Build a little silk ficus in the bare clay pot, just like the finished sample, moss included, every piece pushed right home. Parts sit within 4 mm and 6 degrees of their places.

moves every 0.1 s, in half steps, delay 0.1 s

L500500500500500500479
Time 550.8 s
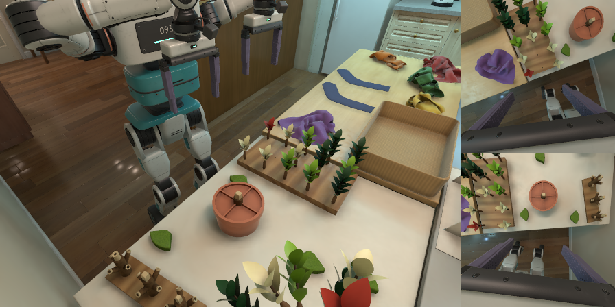C540 R474589411500600500421500438128e402532392 L526588470500600500422500438128e550532540

R491494512500496503500 L497510487500508500500
R479482529499490506500 L494526466500518500500
R466470547502484509500 L490546442500532500500
R454462561501478512500 L486564420499544498500
R446458570500474513500e501464517 L484574411498550497500
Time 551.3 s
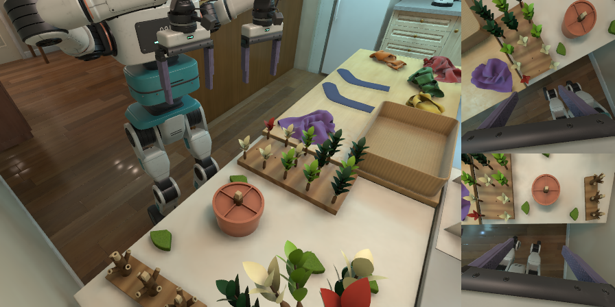C540 R467583421494600500429496429128e402529393 L524598458500600501410500457107e550534528

R442456573501474514500e496446528 L484576408498552497500
R449458568501476514500e499450528 L483576409496552498500
R454464558501480512500e502460526 L482578408496550498500
R464474545502484509500e497462525 L482578408495550496500
R473480534501488507500e494468522 L480580412495550496500
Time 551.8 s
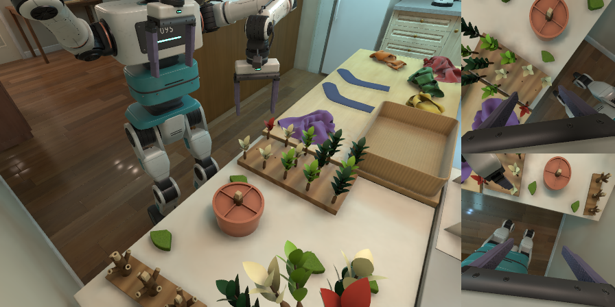C540 R454573437484599497446489416128e402516400 L519619433502600499400502504107e546543503

R482488522501492504500e500482513 L477584419495550496500
R490492513501496504500e501492504 L475590423496550498500
L474596434497548500500
L471602447500546500500
L471598462500542500500e463554455
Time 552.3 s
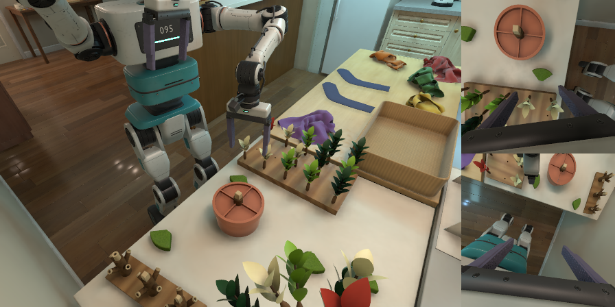C540 R452571441481598497450488414128e402514402 L512644415501600498412502548107e536559485

R500500500 L472588477501534502500
L477568487503526500500
L484552492502518499500
L489534493500512500500
L493520498500508500500
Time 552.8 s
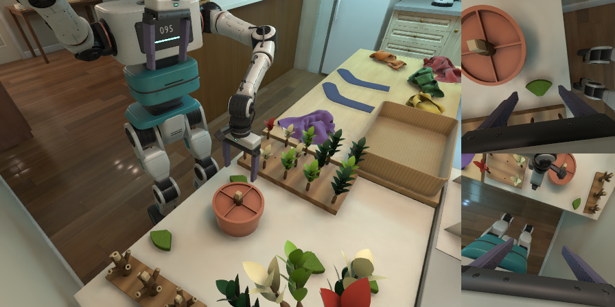C540 R452571441481598497450488414128e402514402 L506661411500600500425500567107e528569478

L497508500
hold
L499500498
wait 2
L500508500
L500520503500498500500
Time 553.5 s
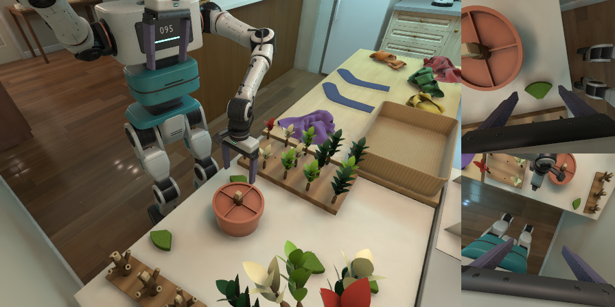C540 R452571441481598497450488414128e402514402 L505663410500600500426500568107e528570478

L500530503
L498536501
L498534501
L500526500
L500518500
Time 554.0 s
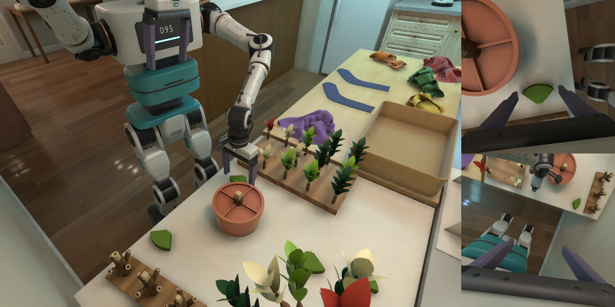C540 R452571441481598497450488414128e402514402 L505671411500600500426500567107e526575477

L500512500
hold
L500502500
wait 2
L500500500500500500460
L500500500500500500460
L500500500500500500460
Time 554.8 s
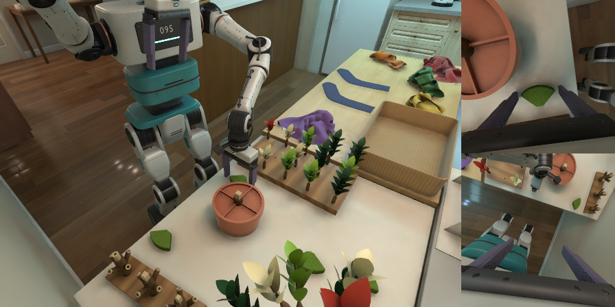C540 R452571441481598497450488414128e402514402 L505673411500600500426500567107e526576477

hold
L500500500500500500460
L500500500500500500490
L500500500500500500490
L500500500500500500490
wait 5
L500488500e504486502
L497470502498500501500e512472503
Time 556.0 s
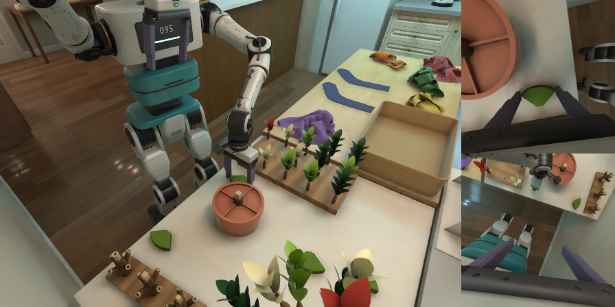C540 R452571441481598497450488414128e402514402 L505672411500600500426500567091e526575477

L485438514493500511500
L471412531486502518500
L460410546476504521500
L453424560470504521500
L454432574469502522500
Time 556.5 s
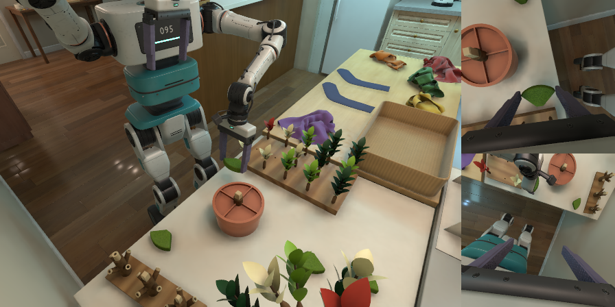C540 R452571441482598497450488414128e402514402 L497652420487598482427503568091e543564494

L460432585470500521500e562478622
L474436596479502516500e549478619
Re501498502 L491442603489502509500e533476614
L516458609509502498500
L538476615529504485500
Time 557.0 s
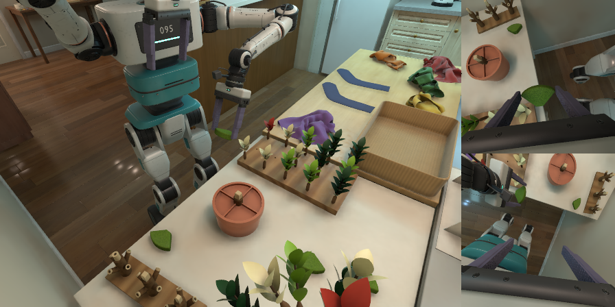C540 R452571441481598497450488414128e402514402 L493636447478592468427506568091e554557525

L546490601541504478500
L542502584543502477500
L534508563536500477500
L527508548526500482500e494480472
L517504532516500488500
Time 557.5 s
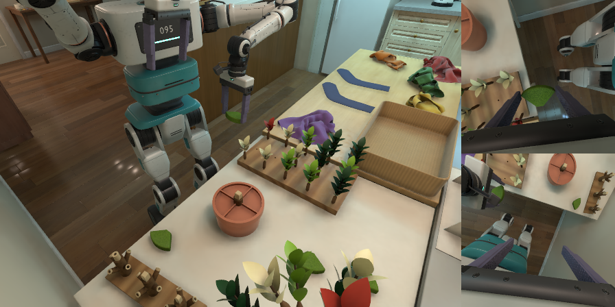C540 R452571441481598497450488414128e402514402 L503636467496600499428497570091e554551523

L508502517509500493500
L505502506
hold
L501500502
hold
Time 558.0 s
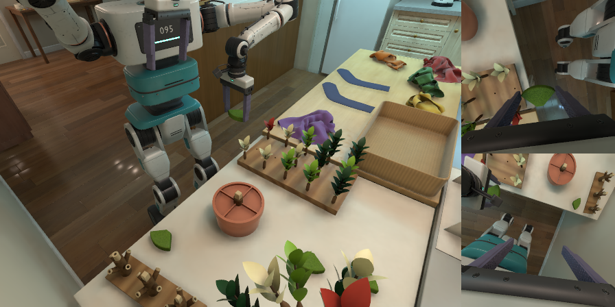C540 R452571441481598497450488414128e402514402 L504636470499600504428497570091e553550522

hold
B500500495
B500500483
B500500469
R497500500 L498500497 B500500456
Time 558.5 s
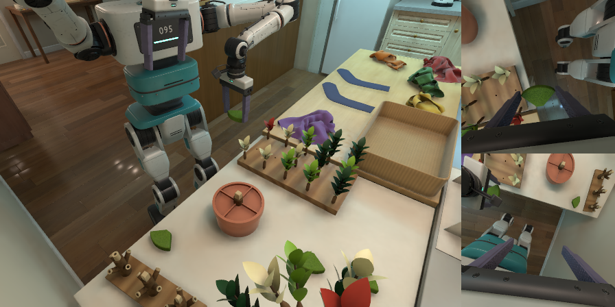C540 R449571439481598498446488417128e397514403 L502636466499600504432497573091e554550515

B500500445
B500500436
B500500431
B500500428
B500500427
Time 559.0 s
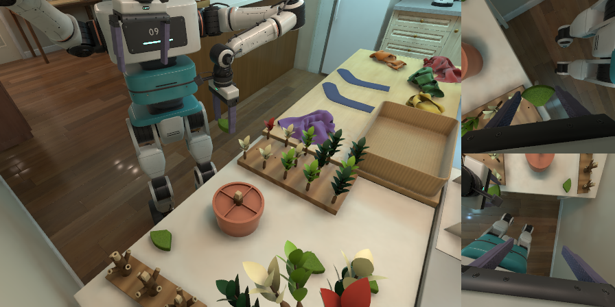C540 R431571435481598502427488432128e372514413 L489636448500600504451497587091e551550483

B500500429
B500500435
R500500500 B500500443
B500500453
B500500465
